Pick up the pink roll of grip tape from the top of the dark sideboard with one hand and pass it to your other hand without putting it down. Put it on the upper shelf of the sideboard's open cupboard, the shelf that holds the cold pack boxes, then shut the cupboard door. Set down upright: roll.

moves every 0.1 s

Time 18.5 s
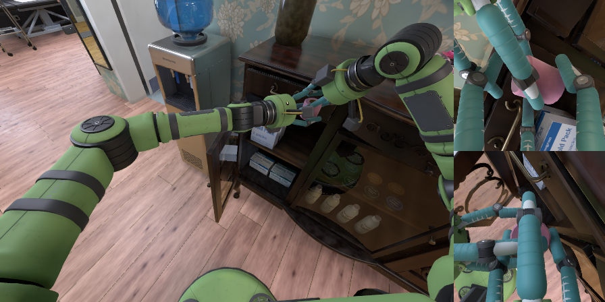C549 R559571360479578558568469566054e609569286 L560573357592512537527550417067e443559308

L500500500
L499500499
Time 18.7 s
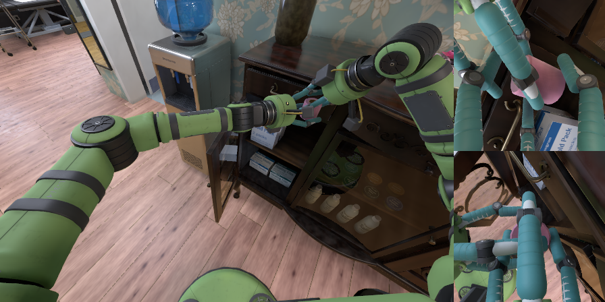C549 R559571360479578558568469566054e609569286 L560573357592512537527550417071e444559308

L496499498
L489498496
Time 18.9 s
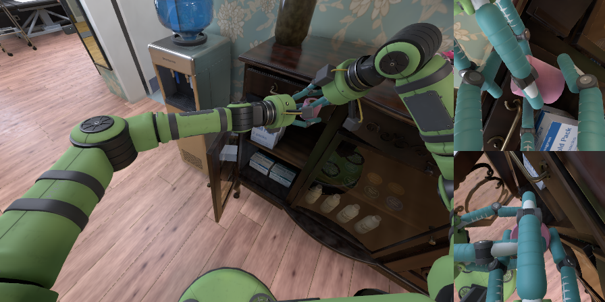C549 R559571360479578558568469566054e609569286 L559573357592512537527550417071e443559308

L479497492
R500502500500501500500 L466497489
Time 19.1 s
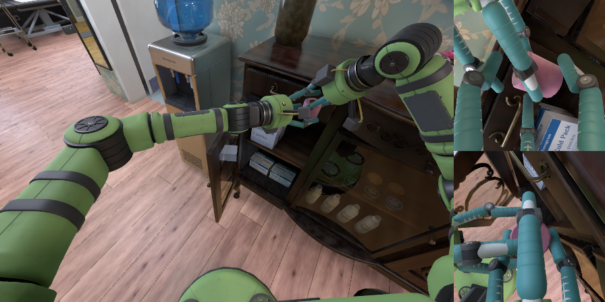C549 R559571360478578558568469566054e609569286 L556573356592512537527550417071e441560308

R500505500 L453497489
R502514500500504499500 L442498491
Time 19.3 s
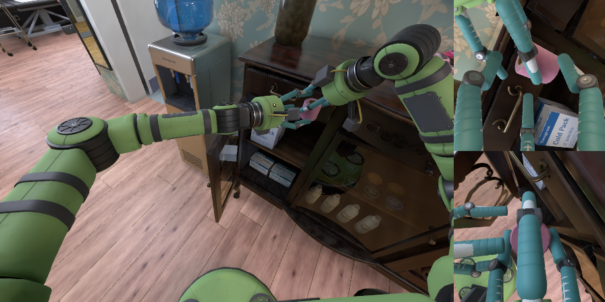C549 R559572360479578558569469566054e609569286 L549572354592512537527550417071e434560307

R503528501501507498500 L434501496500501500500
R505544503501511498500 L429505500500501500488
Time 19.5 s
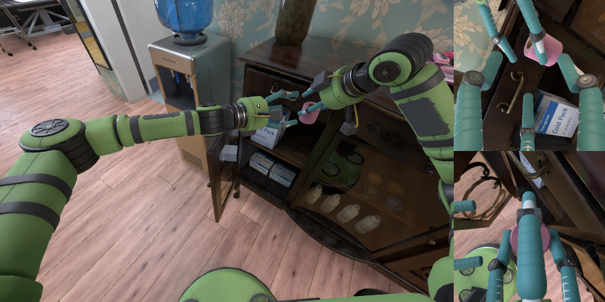C549 R559576361482578559571468563054e609570285 L539572353592512537527550418071e425559305

R506558506502514498500 L426509504
R506567509501515498500 L425513506500501500472
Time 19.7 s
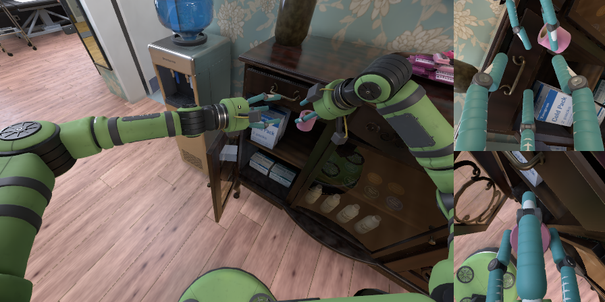C549 R560585362487578561575467557054e610573283 L528574354592512537527550417055e416558302

R506571512501516498500 L425516508
R505572515501518499500 L425518508500501501479e456491474
